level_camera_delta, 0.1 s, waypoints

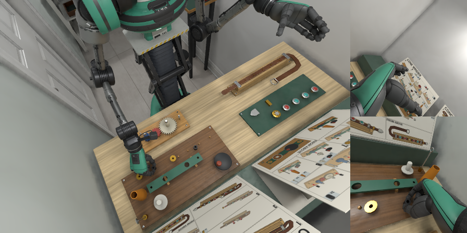R -166 748 103, 30 95 -2, -7 0 -100, 3, tips 15 35 124, 16 61 125, 7 44 72, -10 40 64, -21 40 58. L 334 379 430, -10 5 -99, -99 2 10, 96, tips 15 12 123, 21 -106 124, 4 -106 125, -13 -107 122, -28 -104 102. Base. Camera 770, -9 91 41, 100 9 0

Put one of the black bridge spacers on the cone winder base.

R500490505501499501497t502517494i503485495m500500495r500500495l500500496 L500499500 B500501500
